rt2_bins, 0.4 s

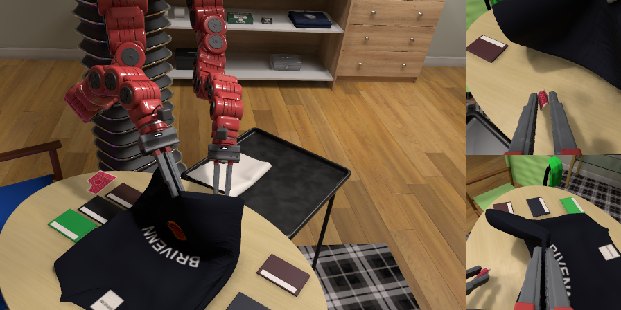R 598 -429 949, 73 -22 -65, -29 -96 -1, 5. L 621 -302 853, 45 -56 -70, -78 -63 0, 16. Camera 1097 -891 1535, -49 65 -58, 77 64 6

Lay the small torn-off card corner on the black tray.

0 125 175 87 135 149 142 233 132 189 128 131 129 135 205
